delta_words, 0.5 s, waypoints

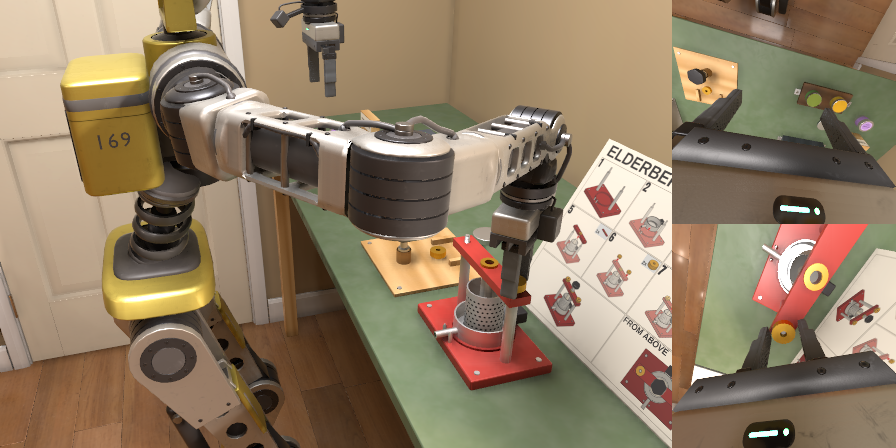R 230 462 705, 0 100 0, 55 0 84, 38. L -37 323 1229, 0 100 0, -28 0 96, 110. Base. Camera 1417, -1 46 89, 100 3 0

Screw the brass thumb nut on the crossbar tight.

R right 0 ccw 63 L right 0 B500500500
